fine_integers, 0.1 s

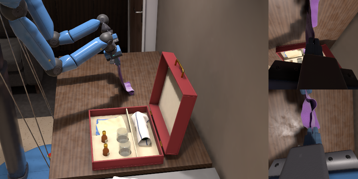R 565 57 231, 32 40 -86, 94 0 35, 2. L 566 165 231, 31 -37 -88, 94 -4 35, 2. Base. Camera 366 -1736 1172, 14 84 -53, 99 -16 1
56512,5692,23065,-20350,-21983,-8161,207,56617,16491,23114,19634,17659,-237,238,0,0,0

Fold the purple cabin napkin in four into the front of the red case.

54068,5533,21139,-19849,-22002,-7808,0,54249,16273,21205,20221,17709,-286,566,-4,3,0
